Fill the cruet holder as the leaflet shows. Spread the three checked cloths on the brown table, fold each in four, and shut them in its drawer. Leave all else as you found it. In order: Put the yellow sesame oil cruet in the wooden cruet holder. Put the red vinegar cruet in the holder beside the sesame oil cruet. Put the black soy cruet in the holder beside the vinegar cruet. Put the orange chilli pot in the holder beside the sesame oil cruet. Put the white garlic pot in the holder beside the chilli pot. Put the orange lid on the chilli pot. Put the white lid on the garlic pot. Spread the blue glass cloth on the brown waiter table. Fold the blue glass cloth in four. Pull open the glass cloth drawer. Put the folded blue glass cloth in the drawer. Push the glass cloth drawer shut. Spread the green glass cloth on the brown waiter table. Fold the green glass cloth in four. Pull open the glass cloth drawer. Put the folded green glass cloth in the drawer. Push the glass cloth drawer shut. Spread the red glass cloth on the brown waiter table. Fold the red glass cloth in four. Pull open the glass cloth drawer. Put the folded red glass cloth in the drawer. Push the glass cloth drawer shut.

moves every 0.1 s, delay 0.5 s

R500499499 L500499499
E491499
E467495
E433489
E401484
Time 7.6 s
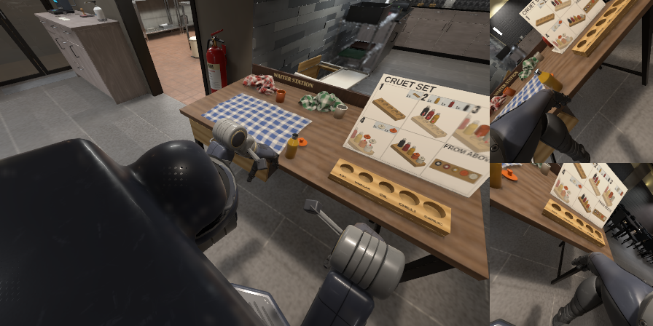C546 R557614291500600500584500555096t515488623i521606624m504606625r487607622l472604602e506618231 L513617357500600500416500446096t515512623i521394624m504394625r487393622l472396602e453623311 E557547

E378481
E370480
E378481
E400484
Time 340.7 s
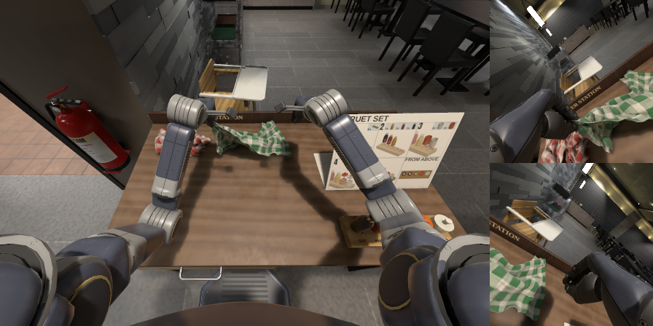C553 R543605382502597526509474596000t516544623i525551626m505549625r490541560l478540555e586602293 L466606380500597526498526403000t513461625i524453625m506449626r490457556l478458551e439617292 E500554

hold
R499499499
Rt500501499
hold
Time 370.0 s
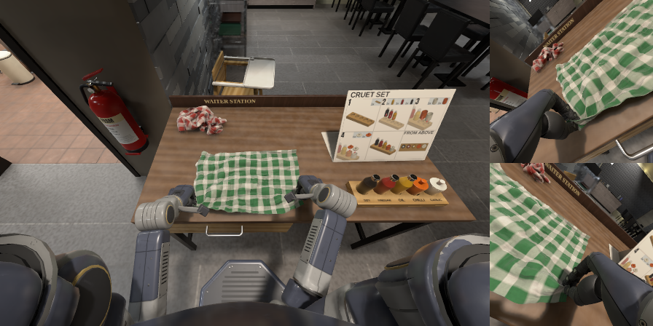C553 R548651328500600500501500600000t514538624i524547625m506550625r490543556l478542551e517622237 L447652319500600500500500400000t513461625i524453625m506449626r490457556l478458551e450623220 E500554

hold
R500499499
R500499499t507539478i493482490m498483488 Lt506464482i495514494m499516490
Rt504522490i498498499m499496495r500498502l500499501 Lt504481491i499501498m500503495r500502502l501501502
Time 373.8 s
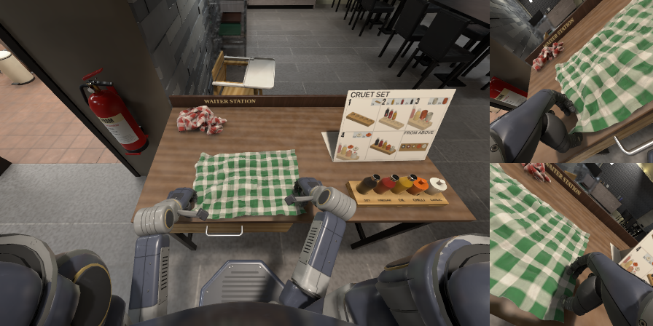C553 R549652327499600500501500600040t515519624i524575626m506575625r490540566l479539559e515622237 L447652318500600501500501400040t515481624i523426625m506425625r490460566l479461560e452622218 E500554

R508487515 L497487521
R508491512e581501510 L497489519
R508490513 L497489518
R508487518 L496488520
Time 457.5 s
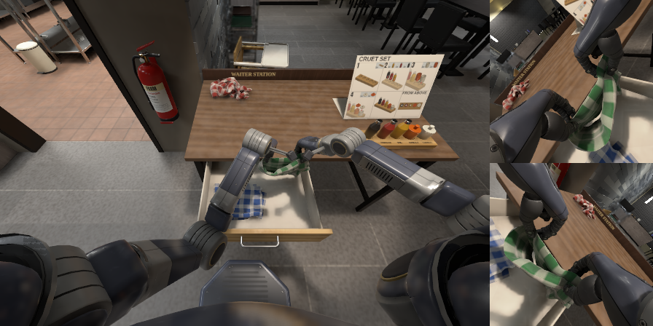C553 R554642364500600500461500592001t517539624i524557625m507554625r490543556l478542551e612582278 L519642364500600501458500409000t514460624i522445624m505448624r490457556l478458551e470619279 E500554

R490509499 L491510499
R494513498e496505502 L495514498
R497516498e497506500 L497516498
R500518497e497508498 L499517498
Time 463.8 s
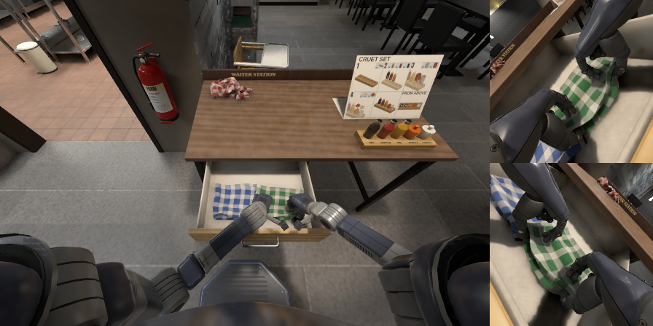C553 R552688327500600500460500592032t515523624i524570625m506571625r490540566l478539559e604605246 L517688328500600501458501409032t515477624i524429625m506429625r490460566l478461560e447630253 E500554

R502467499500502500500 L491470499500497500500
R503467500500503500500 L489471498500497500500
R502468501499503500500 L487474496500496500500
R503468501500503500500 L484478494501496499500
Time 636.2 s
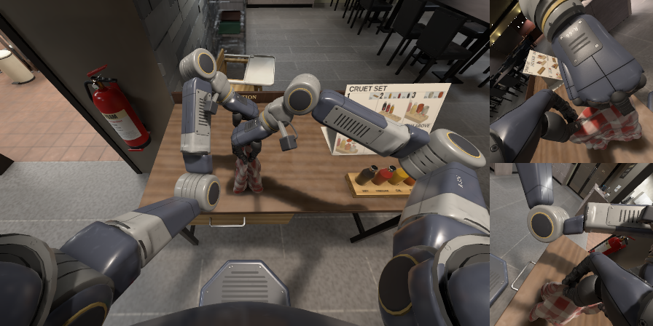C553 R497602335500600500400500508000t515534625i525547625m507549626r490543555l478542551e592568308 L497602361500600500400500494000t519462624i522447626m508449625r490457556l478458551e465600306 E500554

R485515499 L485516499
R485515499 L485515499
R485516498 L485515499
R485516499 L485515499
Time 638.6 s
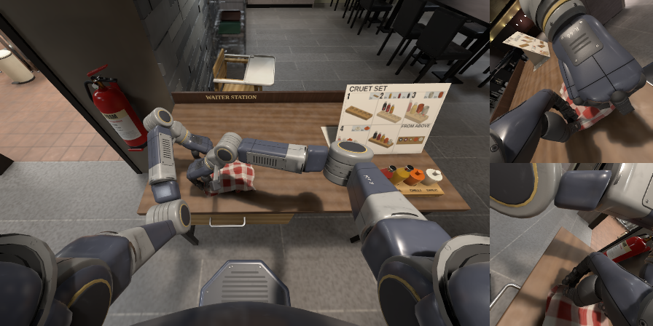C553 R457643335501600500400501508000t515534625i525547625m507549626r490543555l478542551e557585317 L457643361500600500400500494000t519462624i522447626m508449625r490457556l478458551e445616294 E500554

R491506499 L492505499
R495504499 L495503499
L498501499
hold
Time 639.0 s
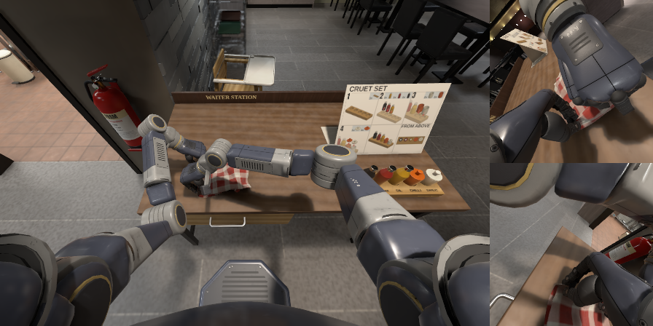C553 R450649335501600500400501508000t515534625i525547625m507549626r490543555l478542551e549588317 L450650361500600499400500494000t519462624i522447626m508449625r490457556l478458551e442616293 E500554

hold
hold
hold
L502499499
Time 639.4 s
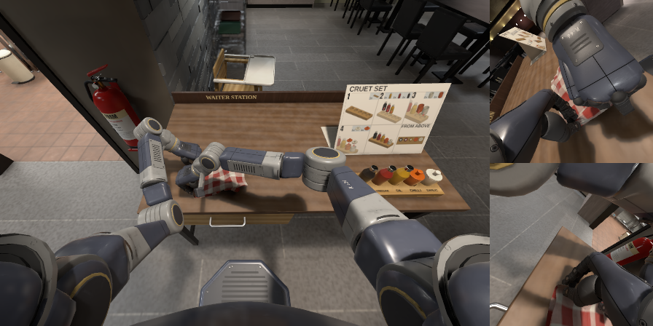C553 R444653335501600500400501508000t515534625i525547625m507549626r490543555l478542551e545589316 L444653361500600500400500494000t519462624i522447626m508449625r490457556l478458551e440616293 E500554

R502499499
L502499500
hold
L501499499
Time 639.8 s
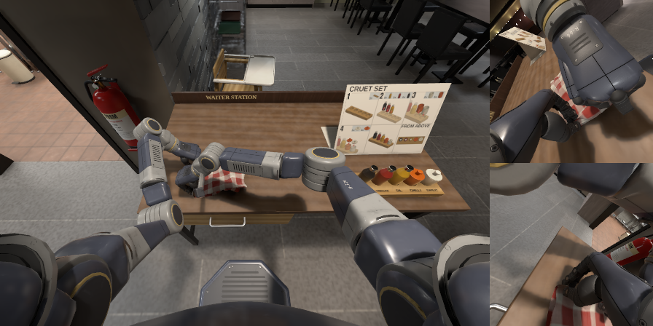C553 R444653335500600500400500508000t515534625i525547625m507549626r490543555l478542551e545589316 L444653361500600500400500494000t519462624i522447626m508449625r490457556l478458551e440616293 E500554

hold
Rt504534485i494488494m498486491r500499501l500500501 Lt500470486i497516493m497513493
Rt502517493i498501499m499500496r500498504 Lt498487494i500503497m498500497r500500503l500501501
Rt500497499i500517502m500515500r500498507l501499504 Lt497507499i503488500m498486500r500504506l501501504
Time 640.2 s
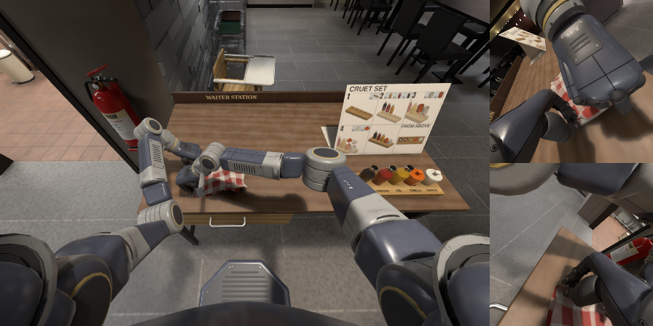C553 R445653335500600500400500508000t515534625i525547625m507549626r490543555l478542551e545589316 L445653362500600500400500494000t519462624i522447626m508449625r490457556l478458551e440616294 E500554

Rt500488500i499521501m500519500r500498508l501498505 Lt496515500i502484500m499484500r500502505l501502505
Rt500484501i499519500m500519501r500500504 Lt496518501i501483500m499483501r500501506l500501503
Rt500490500i498510499m500509500r500500502 Lt498511501i500491500m500491501r500500504l500500502
Rt500497500i499503499m500502500r500500502l500500502 Lt500503500i501498499m500497500r500501503l500500502
Li500501500r500500502
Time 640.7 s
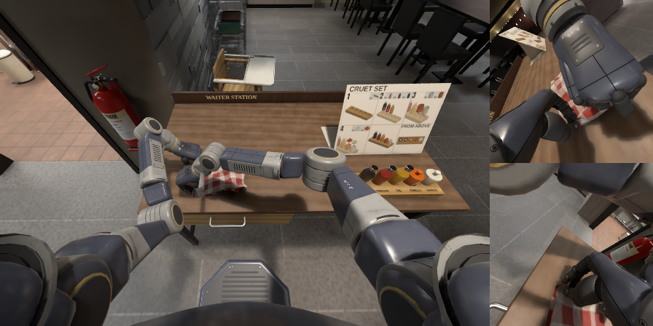C553 R445653335500600500400500508000t515536624i525551625m506552625r490542558l478542552e545589316 L445653362500600500400500494000t519461624i522445626m507447624r490457558l478459552e440616294 E500554

Ri500499500m500499500l500500502 Li500501500m500501500l500500502
Ll500500501
hold
Rl501499501 Ll500501501
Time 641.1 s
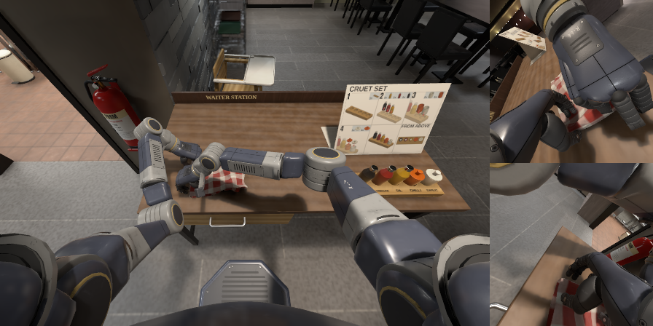C553 R445653335500600500400500508033t515523624i524571625m506572625r490541564l478540557e545589316 L445653362500600500400500494034t514478624i523429625m506429625r490460565l478460556e440616293 E500554

hold
Ll501501501
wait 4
R500494499 L500494499
R500487499e500492504 L500487499
R499479498500499500500e501489505 L499479500
R500474498e501487506 L497474500500499500500
R506473499500502501500 L495473499501497500500
R514474500500506501500 L493475498501494499500
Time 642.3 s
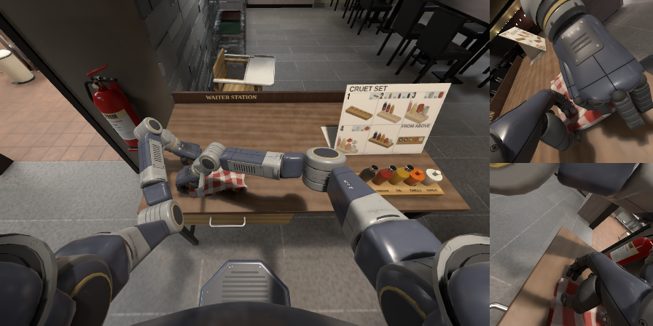C553 R445653335500600500400500508032t515523624i524570625m506571625r490540566l479539560e545589316 L445653362500600500400500494032t515477624i524430625m506430625r490460566l479461560e440616293 E500554

R524479502500509500500 L491481496500491498500
R532484504500511500500 L489485495500489498500
R535486505500512500500e534493499 L488488495501487498500
R535487504500512500500e533492497 L488489496501487498500
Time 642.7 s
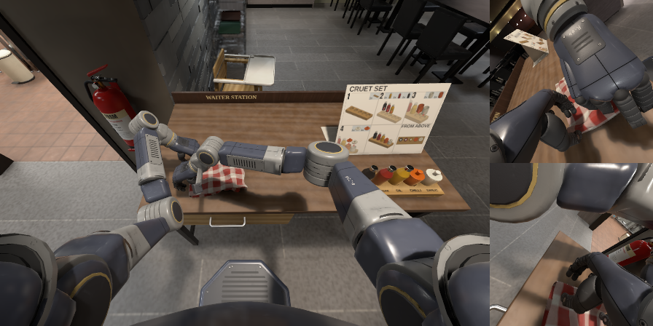C553 R444645335500600500400500507032t515523624i524570625m506571625r490540566l479539560e545584318 L444645362500600500400500493032t515477624i524430625m506430625r490460566l479461560e440615296 E500554

R535487504500512500500e532496494 L488489495501488497500
R535487504500512499500e531496493 L488488495501488497500
R535487504499512499500e529495492 L488489495501487498500
R535487505499512500500e529495490 L489489495501487498500
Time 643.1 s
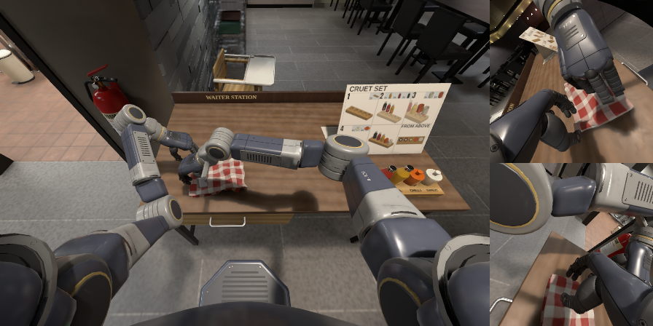C553 R454636336500600500402499520032t515523624i524570625m506571625r490540566l479539560e557581319 L440636361502600501402502481032t515477624i524430625m506430625r490460566l479461560e439615296 E500554

R535489507500512500500e528496489 L490490494501487498500
R534491509500512500500 L492492493501488498500
R534493512500512499500 L494493492502488497500
R533495514500512499500 L496494492503488497500
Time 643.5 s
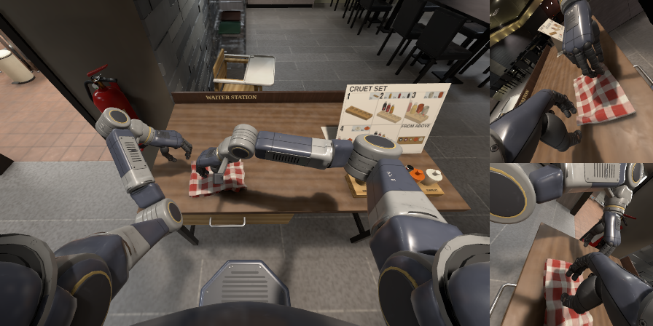C553 R467631338499600501407499535032t515523624i524570625m506571625r490540566l479539560e571579317 L435632359506600503407506464032t515477624i524430625m506430625r490460566l479461560e439616294 E500554

R533497516500512500500 L498496492504488498500
R533497517500512500500e519497487 L499496492503488498500
R533497517500512500500e516494489 L499496491503488497500
R532498517500512500500 L498496491503488497500
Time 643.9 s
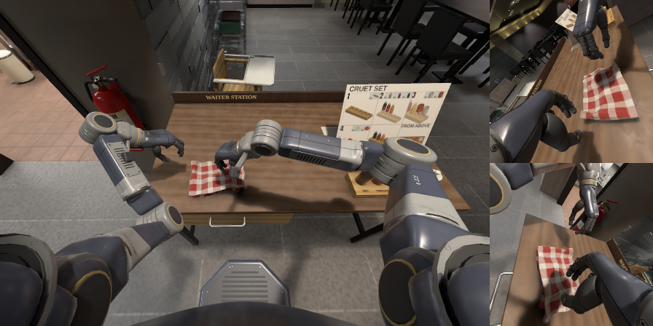C553 R484625341499600500416499554032t515523624i524570625m506571625r490540566l479539560e584577312 L429627357508599506417511445032t515477624i524430625m506430625r490460566l479461560e440618291 E500554

R532498517500512500500 L499496491503488497500
R533498518500512499500 L498496492504488498500
R533498518500512499500 L498497491504488498500
R532498517500512500500e510496491 L499497491503488497500
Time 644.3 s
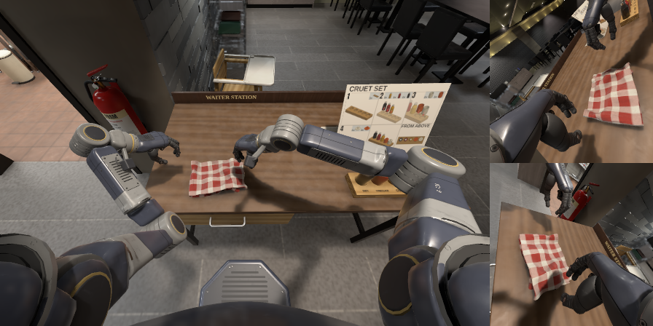C553 R497624348499600500426500567032t515523624i524570625m506571625r490540566l479539560e593577305 L428625355510599512428516432032t515477624i524430625m506430625r490460566l479461560e442621285 E500554

R528498514500511500500 L499497493502489497500
R523498512501509500500 L499497494502491498500
R516498509501506500500 L499498495502494499500
R509499505500504499500 L499499497501497499500
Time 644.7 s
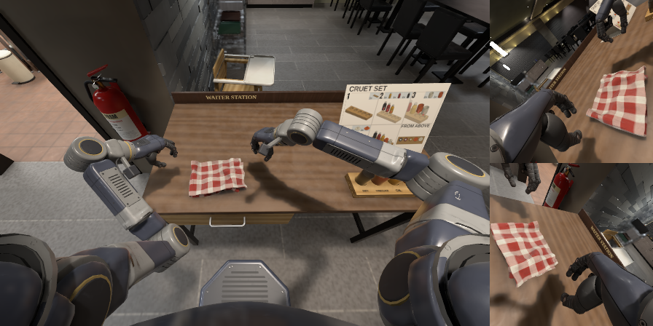C553 R514623357500600500442500581032t515523624i524570625m506571625r490540566l479539560e599577300 L427624351512597520445523420032t515477624i524430625m506430625r490460566l479461560e444625277 E500554

R504499502 L499499498501498500500
R501499500
L500500499500500500500
hold
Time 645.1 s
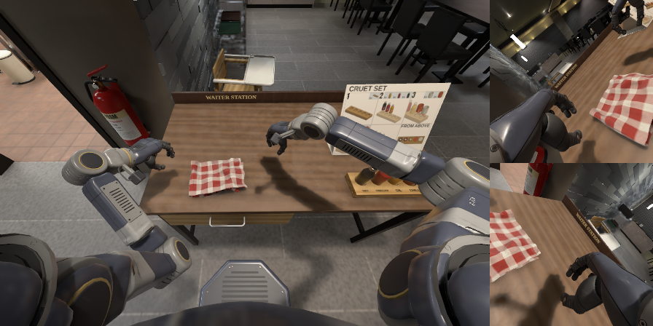C553 R526622364500600500456500590032t515523624i524570625m506571625r490540566l479539560e603576296 L426622349512596526459528413032t515477624i524430625m506430625r490460566l479461560e446628270 E500554

hold
hold
R499500499 L499500499
hold
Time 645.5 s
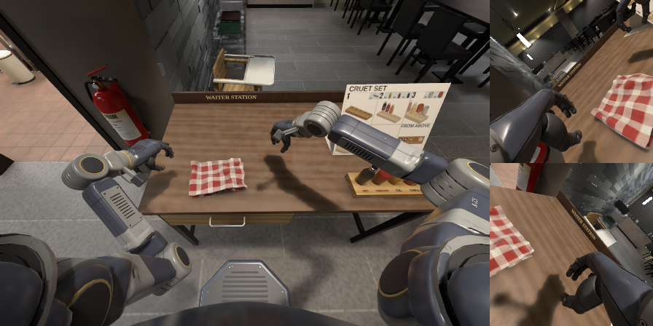C553 R529622365500600500459500591032t515523624i524570625m506571625r490540566l479539560e604576295 L426622348511596528463530412032t515477624i524430625m506430625r490460566l479461560e446628267 E500554

R499499499 L499500499
R499499499
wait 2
B497501500
B490505500
B480510500
B469516500
R497497495501500500500 B460520500
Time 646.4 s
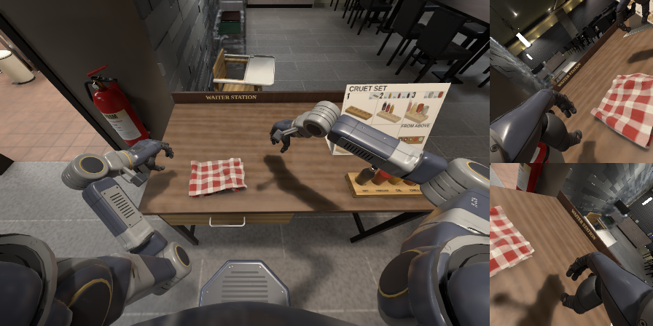C553 R529622365500600500459500591032t515523624i524570625m506571625r490540566l479539560e603576296 L426622348511596527463529412032t515477624i524430625m506430625r490460566l479461560e446628267 E500554

B452524500
R499499498 B447527501
B444528501
B444528500
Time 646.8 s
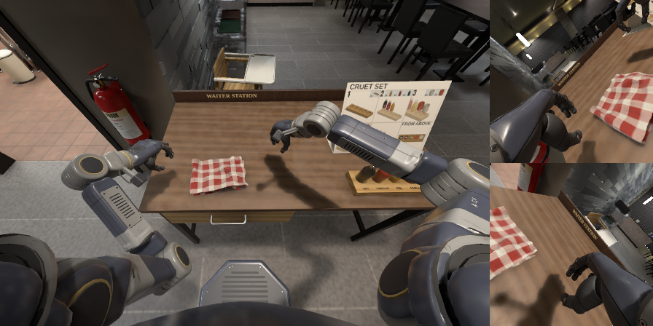C554 R528623364500600500459500591032t515523624i524570625m506571625r490540566l479539560e603576294 L426622347511596527462529412032t515477624i524430625m506430625r490460566l479461560e445628265 E500554

B445528500
B447526500
B452524500
B459520500
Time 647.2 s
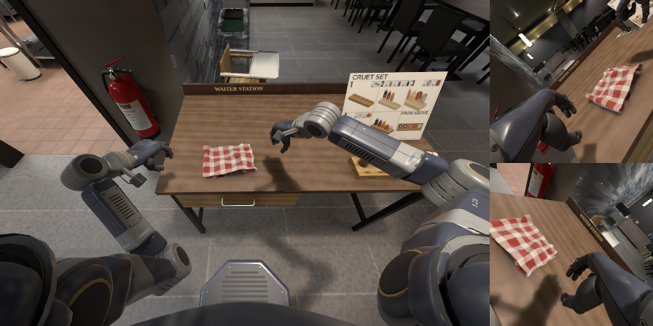C553 R528622365500600500459500591032t515523624i524570625m506571625r490540566l479539560e604576295 L426622347511596527463529412032t515477624i524430625m506430625r490460566l479461560e446628267 E500554

B468516500
B478511500
B489506500
hold
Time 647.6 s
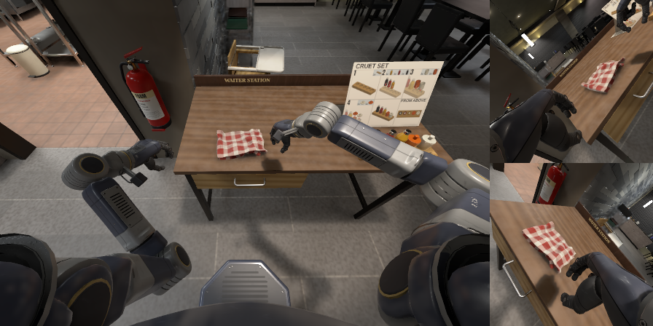C553 R529622365500600500459500591032t515523624i524570625m506571625r490540566l479539560e604576296 L426622348511596527463530412032t515477624i524430625m506430625r490460566l479461560e446628268 E500554

hold
hold
hold
hold
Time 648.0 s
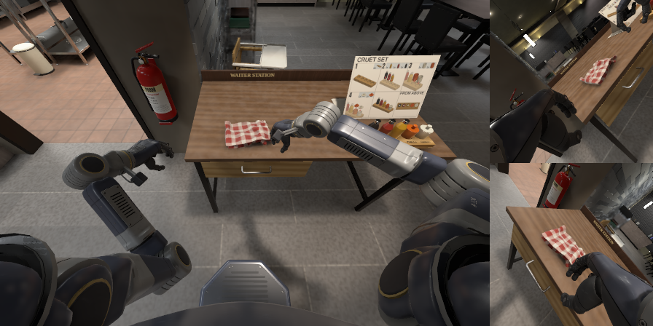C553 R529622366500600501459499591032t515523624i524570625m506571625r490540566l479539560e604576297 L426622349511595528463530412032t515477624i524430625m506430625r490460566l479461560e447628269 E500554

hold
hold
L500500500
hold
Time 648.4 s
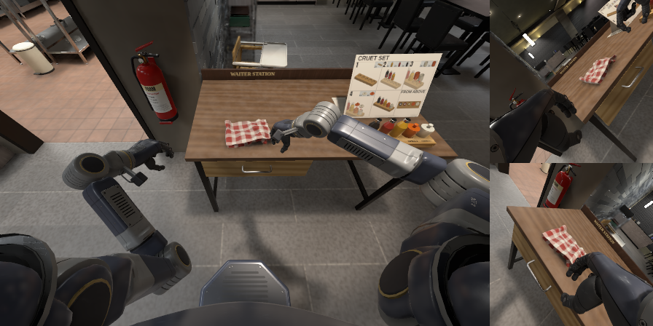C553 R528623365500600500459500591032t515523624i524570625m506571625r490540566l479539560e603576295 L426622348511596527463529412032t515477624i524430625m506430625r490460566l479461560e446628267 E500554

hold
L505502499501499500500t500498500i500501500m500501500
L511506501502498499500t501488498i499506499m500506498r500500498l500499498
L519511503504498499500t500496500i500502500m500502500r500500499l500499500
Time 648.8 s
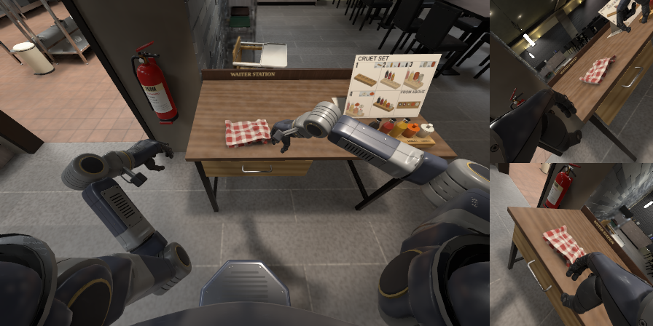C553 R529622365500600500459500591032t515523624i524570625m506571625r490540566l479539560e604576296 L426622348511596527463530412032t515477624i524430625m506430625r490460566l479461560e446628268 E500554

L526515504505497499500t501488497i500506499m500506498r500500498l500500499
L531518505505496499500t499505501i501498501m500498501r500500501l500501501
L534519506506495498500
L535520506507495498500l500500501
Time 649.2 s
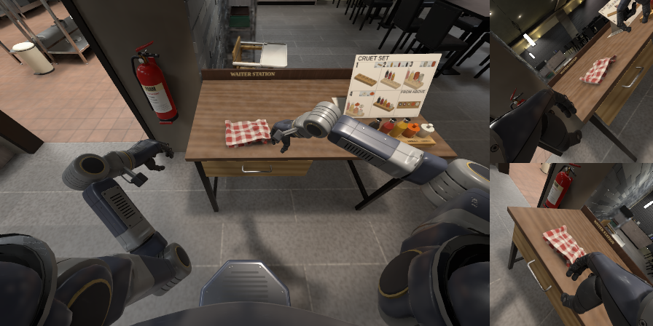C553 R529622365500600500459500591032t515523624i524570625m506571625r490540566l479539560e604576295 L426622348511596528463530412032t515477624i524430625m506430625r490460566l479461560e446629266 E500554

L535521505507496498500i500499500
L535520505507496498500
L535520506507495499500
L535520507507495499500
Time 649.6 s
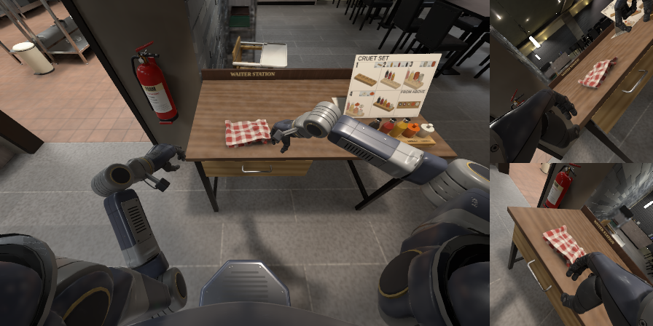C553 R529622365500600500459500591032t515523624i524570625m506571625r490540566l479539560e604576295 L437629350511593534468536412017t516467623i524435625m506435624r490460565l479461559e446630251 E500554

L535520506507495498500
L535519506506495498500
L533519506506495498500
L530517506506496498500
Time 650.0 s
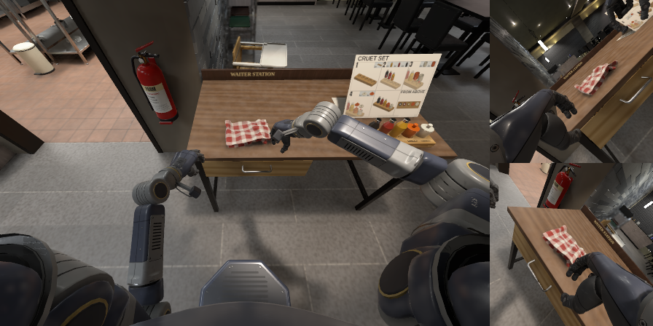C553 R529622365500600500459500591032t515523624i524570625m506571625r490540566l479539560e604576295 L451637353511590542474544414028t514475624i524432626m506432625r490460566l479461560e440629237 E500554

L527515505505497499500
L526514504505496499500
L526516504506496498500
L527516505506496498500
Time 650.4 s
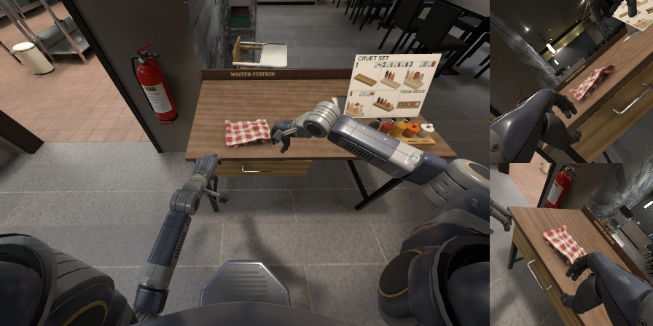C553 R529622365500600500459500591032t515523624i524570625m506571625r490540566l479539560e604576295 L469647357509585552482553417028t514475624i524432626m506432625r490460566l479461560e438628235 E500554

L528518504508495499500
L529520503511495499500
L530521502514496499500
L529520502514496498500
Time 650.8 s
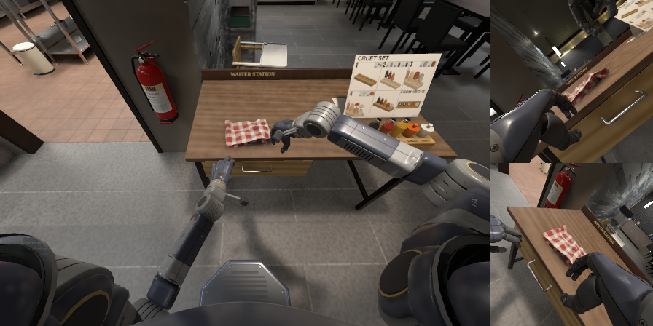C553 R528622365500600500459500591032t515523624i524570625m506571625r490540566l479539560e603576295 L482655359508581559488559420028t514475624i524432626m506432625r490460566l479461560e439629238 E500554

L525519502513496498500
L521517501511497499500
L514512500507498500500
L508508500504498500500
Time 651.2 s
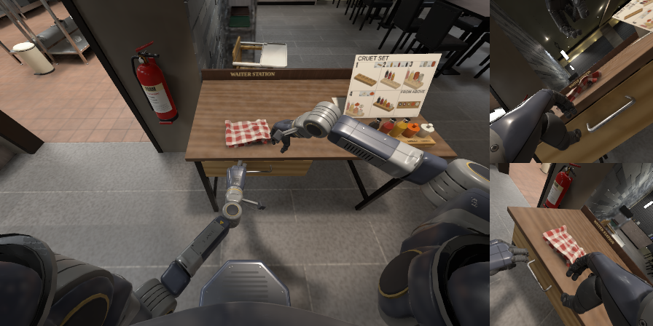C553 R528622365500600500459500591032t515523624i524570625m506571625r490540566l479539560e603576295 L494663362504573568494569427028t514475624i524432626m506432625r490460566l479461560e440630248 E500554

L503504500502498500500
L500501499501499500500
hold
hold
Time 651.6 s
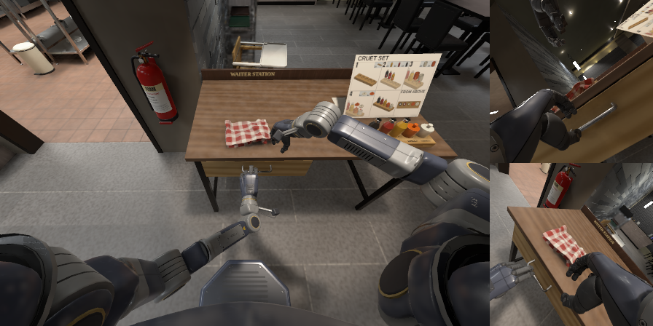C553 R528622365500600500459500591032t515523624i524570625m506571625r490540566l479539560e603576295 L506671363502557582499582443028t514475624i524432626m506432625r490460566l479461560e448629265 E500554

L499501503
L499503506
L500505509
L499508512
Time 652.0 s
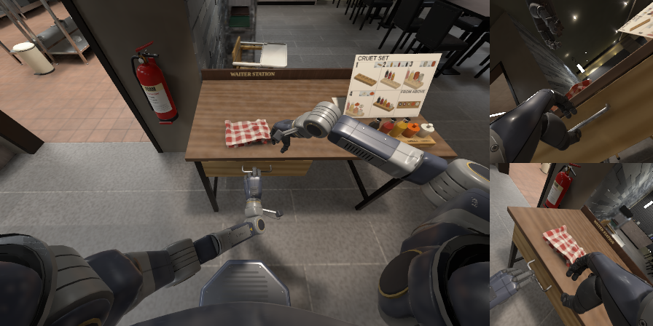C553 R528622365500600500459500591032t515523624i524570625m506571625r490540566l479539560e603576295 L508673363500554584500584446028t514475624i524432626m506432625r490460566l479461560e453627270 E500554

L499508514499501500500
L499507513
L499505509
L499503505
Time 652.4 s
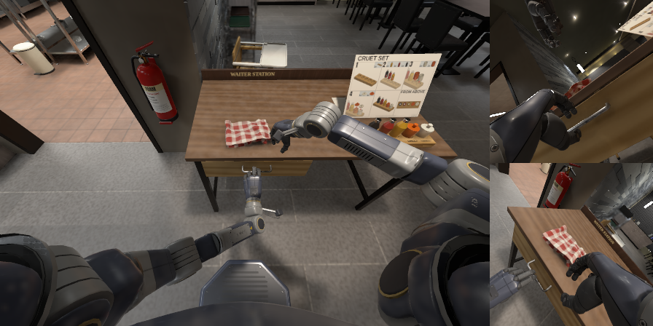C553 R528622365500600500459500591032t515523624i524570625m506571625r490540566l479539560e603576295 L508674365500554584500584446028t514475624i524432626m506432625r490460566l479461560e454626272 E500554

hold
L499499500
hold
hold
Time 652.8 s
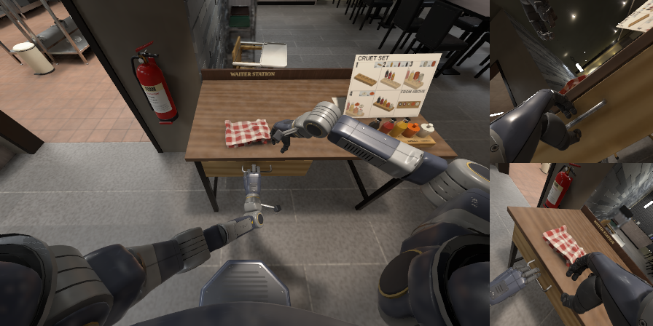C553 R528622365500600500459500591032t515523624i524570625m506571625r490540566l479539560e603576295 L508678371501554584499584446028t514475624i524432626m506432625r490460566l479461560e460623278 E500554

hold
hold
hold
hold
hold
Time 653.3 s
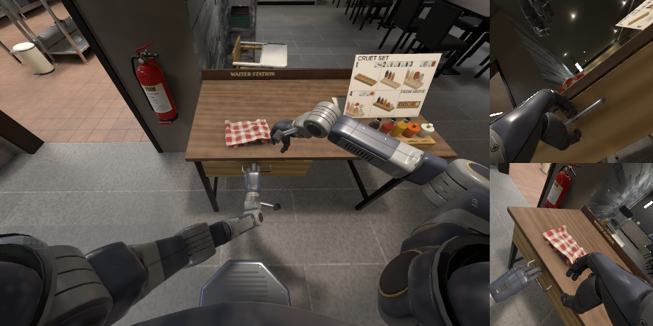C553 R528622365500600500459500591032t515523624i524570625m506571625r490540566l479539560e603576295 L508679372501555584499584445028t514475624i524432626m506432625r490460566l479461560e463621279 E500554

Lt501495500i500506500m500505500
hold
Lt500495500i500506500m500505500
Lt500496500i500506500m500505500
Lt500497500i500506500m500505500
Lt500496500i500506500m500505500
Lt500496500i500506500m500505500
Lt500496500i500507500m500505500
Lt500496500m500505500
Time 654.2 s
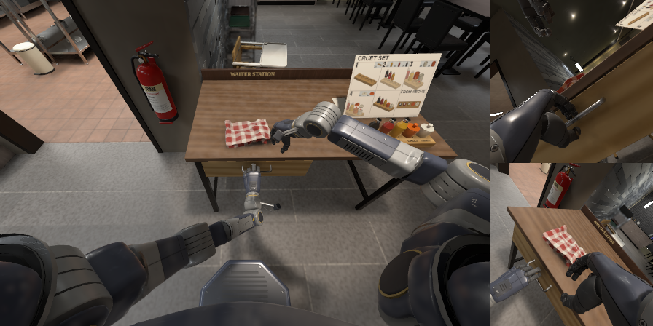C553 R528622365500600500459500591032t515523624i524570625m506571625r490540566l479539560e603576295 L508679372501555584499584445019t515471624i524437626m506436625r490460566l479461560e463621279 E500554

Lt500496500i499502499m500505500
Lt500499500i499503499m500501500
Lt501485494i497512495m499506496r500500499l500500499
Lt503471485i494520491m498513491r500500497l501500497
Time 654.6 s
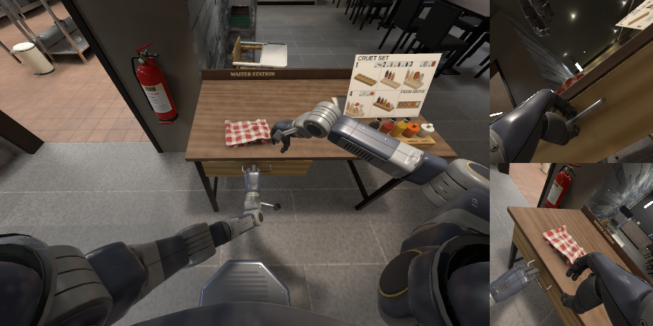C553 R528622365500600500459500591032t515523624i524570625m506571625r490540566l479539560e603576295 L508679372501555584499584445007t515465624i524445626m506443625r490460566l479461560e463621279 E500554

Lt505462477i492525488m498518488
Lt505464479m497516490r500500497l501499497
Lr500500497
L499496496i492524488m498513492r500500497l500500498
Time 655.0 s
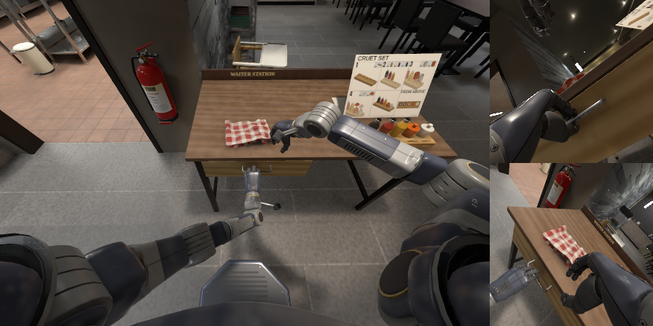C553 R528622365500600500459500591032t515523624i524570625m506571625r490540566l479539560e603576295 L508679373501555584499584445001t515463625i525446627m507448626r490460566l479461560e463621279 E500554

Li492524488r500500497l500500498
hold
Lr500499497l500499498
hold
